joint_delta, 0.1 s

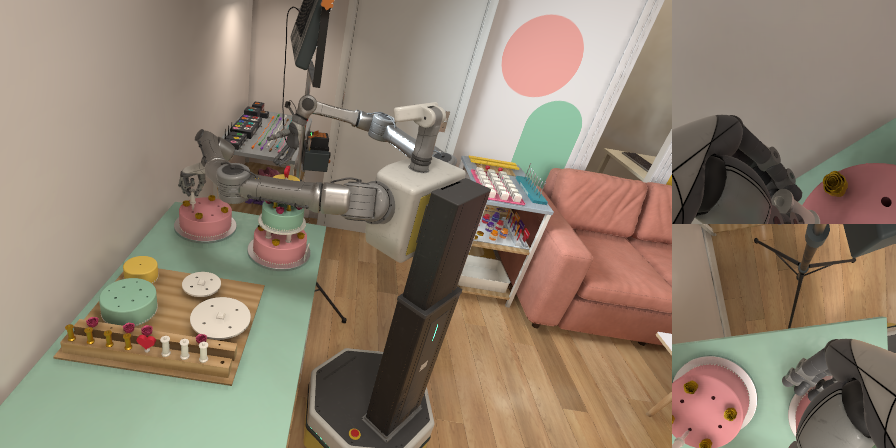R joints 88 36 -67 64 -71 75 -41, 703 72 340, 7 91 -41, -3 -41 -91, 104, tips 9 -10 133, 25 112 135, 6 113 135, -11 113 131. L joints 71 54 -60 63 -133 78 -109, 800 383 176, 3 3 -100, -71 -71 -4, 9, tips 16 -36 134, 25 -61 136, 7 -62 135, -11 -47 60. Torso joints 729. Base. Camera -629 1175 1027, 56 -66 -50, -70 -70 15

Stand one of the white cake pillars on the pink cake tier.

Rt500500500i500500500r500500500 L491494497494495488505491t499488496i498510496m500502499r500501500 B500500500
